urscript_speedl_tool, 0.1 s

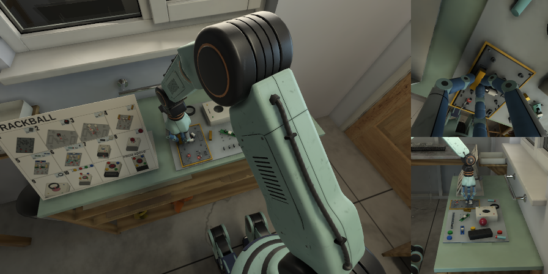R -101 657 419, 1 100 0, 96 -1 29, 10, tips 0 -18 147, 9 6 146, -9 6 146. Base. Head -17 57. Camera 698, 0 84 54, 100 0 0

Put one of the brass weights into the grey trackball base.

speedl(in_tool([0.000, -0.002, 0.017, 0.00, 0.00, 0.00]), a=5)
rq_move(255)
set_thumb([0.000, 0.000, 0.000])
set_index([0.000, 0.000, 0.000])
set_middle([0.000, 0.000, 0.000])
set_base([0.000, 0.000, 0.00])
set_head([0.00, 0.00])
